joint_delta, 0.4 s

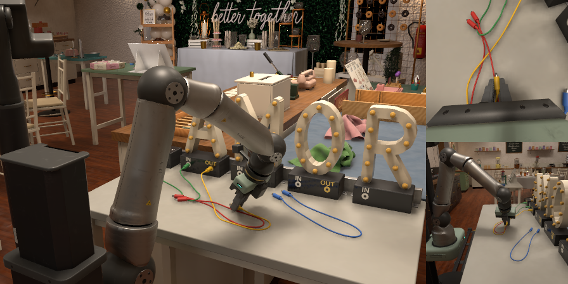R joints 13 12 -11 115 35 64 -119, 457 -54 819, 11 48 -87, 98 -22 0, 11. Torso joints 284. Base. Camera -549 -531 1353, 84 46 -30, 48 -88 -1

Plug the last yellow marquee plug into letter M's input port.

R478445496499504472660489 B500500500
